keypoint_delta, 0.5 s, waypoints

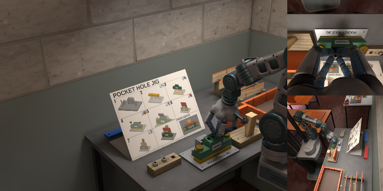R 282 809 1302, -15 97 21, -97 -18 14, 16, tips 0 -17 156, 18 0 156, 0 18 156, -17 0 156. Base. Camera 926, -2 44 90, 100 4 0

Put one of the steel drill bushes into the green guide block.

R500502501485498502513503498t500504498i492500496m500492496r508500496 B500500500
